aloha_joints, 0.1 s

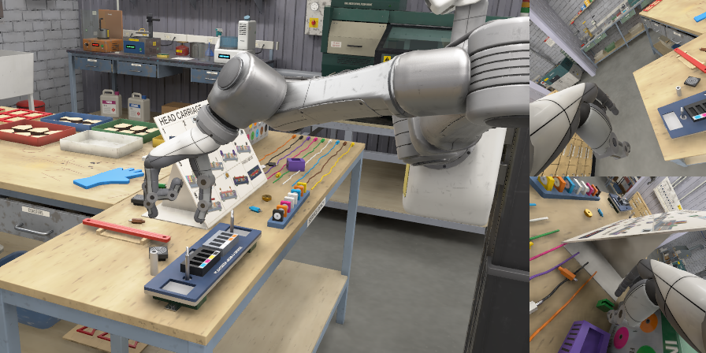R joints 62 59 -54 68 115 -70 -86, 737 -365 51, 26 2 -97, -7 100 0, 17, tips 15 27 134, 17 73 135, 7 47 80, -10 43 71. L joints 73 128 -80 141 73 -49 58, 433 510 229, 0 0 -100, -97 -24 0, 37, tips 13 -14 134, 16 -88 136, 7 -47 80, -11 -43 71. Torso joints 691. Base. Camera 46 1202 551, 32 -90 -31, -94 -35 5
[1.281, 2.235, -1.395, 2.466, 1.266, -0.850, 1.008, 0.36, 0.013, -0.014, 0.134, 0.016, -0.088, 0.136, 0.007, -0.047, 0.080, -0.011, -0.043, 0.071, 1.080, 1.035, -0.943, 1.182, 2.012, -1.221, -1.505, 0.16, 0.015, 0.027, 0.134, 0.017, 0.073, 0.135, 0.007, 0.047, 0.080, -0.010, 0.043, 0.071, 0.691, 0.000, 0.000, 0.000]

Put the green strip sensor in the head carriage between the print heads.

[1.281, 2.235, -1.395, 2.466, 1.266, -0.850, 1.008, 0.36, 0.013, -0.013, 0.134, 0.016, -0.088, 0.135, 0.007, -0.047, 0.080, -0.011, -0.043, 0.071, 1.066, 1.022, -0.941, 1.164, 2.007, -1.215, -1.523, 0.10, 0.016, 0.032, 0.134, 0.017, 0.070, 0.135, 0.007, 0.047, 0.080, -0.010, 0.043, 0.071, 0.691, 0.000, 0.000, 0.000]
